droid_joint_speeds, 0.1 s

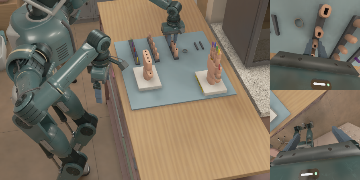R joints 129 64 -92 110 -62 114 -128, 353 -298 1219, 0 0 -100, 0 -100 0, 110. L joints 99 45 -122 66 107 -70 -54, 559 377 921, 0 0 -100, -94 -34 0, 18. Torso joints 424. Base. Camera 619 -1283 2215, -11 70 -70, 99 15 0

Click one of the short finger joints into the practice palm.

[0.00, 0.00, 0.00, 0.00, 0.00, 0.00, 0.00, 0.00, 0.08, 0.04, 0.02, 0.07, -0.02, -0.07, 0.04, 1.00, 0.000, 0.000, 0.000, 0.00]
